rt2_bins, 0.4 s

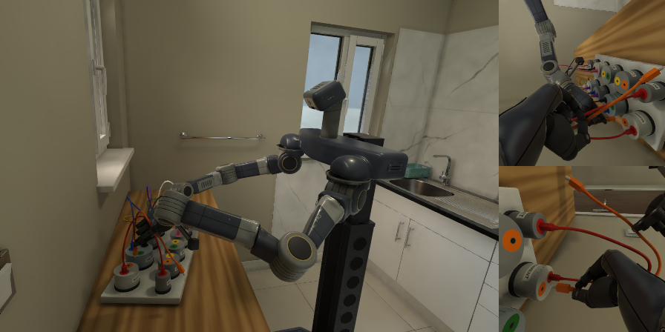R 703 1 994, 78 8 -62, -3 99 10, 0, tips 15 37 126, 16 53 126, 7 44 68, -10 41 61, -21 41 55. L 641 101 1083, 60 -42 -68, 57 82 -1, 0, tips 18 -38 108, 19 -53 109, 7 -45 62, -10 -44 56, -22 -42 51. Base. Camera 592 895 1504, -27 -93 -26, -96 27 6

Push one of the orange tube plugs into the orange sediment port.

0 146 130 122 127 128 127 254 128 127 129 128 130 128 128 128 127 128 128 127 128 128 128 143 138 120 124 122 130 255 128 128 128 128 128 128 128 128 128 128 128 128 128 128 128 128 128 128
